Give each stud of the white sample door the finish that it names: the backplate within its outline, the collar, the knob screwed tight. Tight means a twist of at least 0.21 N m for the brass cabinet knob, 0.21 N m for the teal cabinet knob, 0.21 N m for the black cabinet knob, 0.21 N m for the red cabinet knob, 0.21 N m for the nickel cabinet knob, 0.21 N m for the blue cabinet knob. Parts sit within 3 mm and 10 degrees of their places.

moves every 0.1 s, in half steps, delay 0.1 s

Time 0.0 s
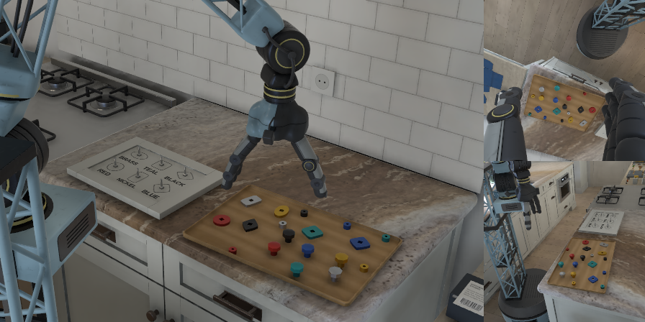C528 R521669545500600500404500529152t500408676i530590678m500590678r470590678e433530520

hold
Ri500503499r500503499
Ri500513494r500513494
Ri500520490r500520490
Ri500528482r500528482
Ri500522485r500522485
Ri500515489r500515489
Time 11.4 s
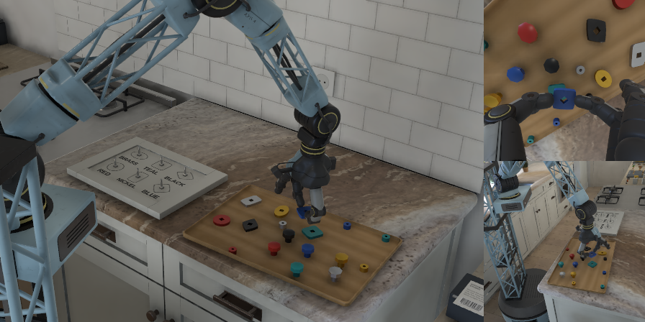C528 R540731620497600509469491595033t500470658i530606670m500527660r470606670e485574567

R383498559500506500500i500503499r500503499
R385498558499504501500
R385498558497504500500i500501499r500501499
R383500556497506500500
R383498559
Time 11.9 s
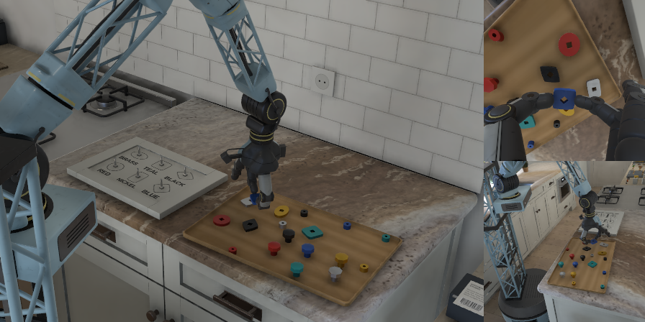C528 R510731635498600508474492596033t500470658i530609669m500527660r470609669e469567581

R383498559499504501500e426484559
R385498558499506501500e423486559
R383498559497506500500e421488555
R385498558499504499500
R385500558497504500500
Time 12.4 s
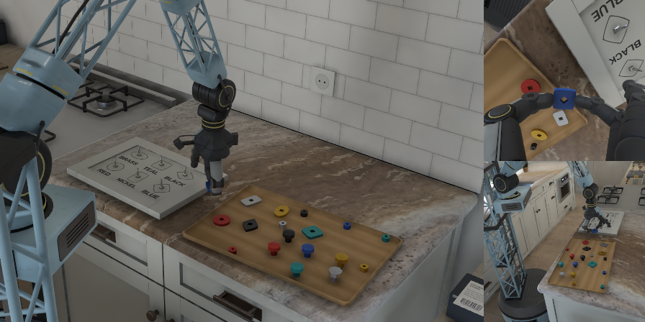C528 R480731649499600506479493597033t500470658i530609668m500527660r470609668e450564595

R385500558499506501500
R386502559500506500500
R397504551500504500500
R414506542
R445506527500502500500
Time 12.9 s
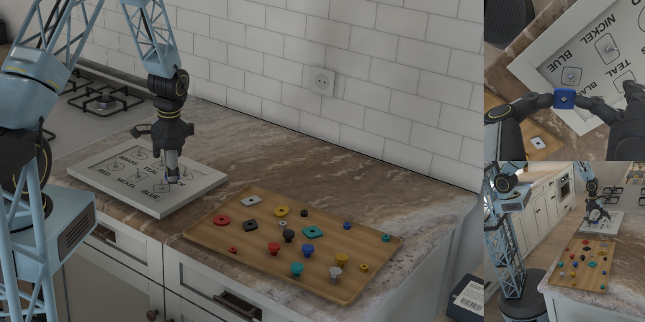C528 R453732663499600505483494598033t500470658i530610668m500527660r470609668e431564605

R470504516500502500500
R489500506
R496500501
hold
hold
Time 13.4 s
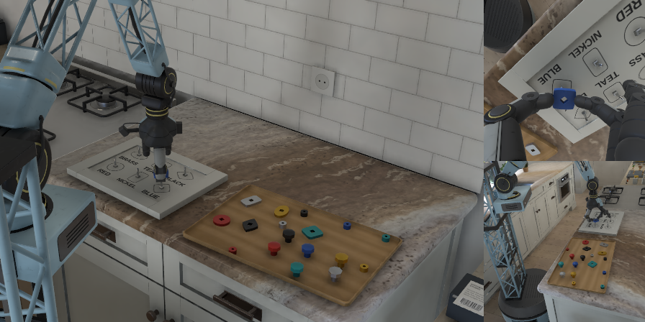C528 R449733665499600505484495599033t500470658i530610668m500527660r470609668e428564607

hold
R500506500
R500512497500502500500
R500516497
R500516497
R500518497
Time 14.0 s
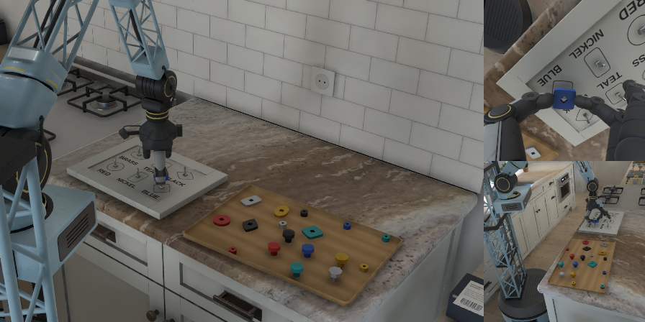C528 R449735664499600505485495599033t500470658i530610668m500527660r470609668e429566609

R500520497
R500520500
R500518500
R500514500
R500512500
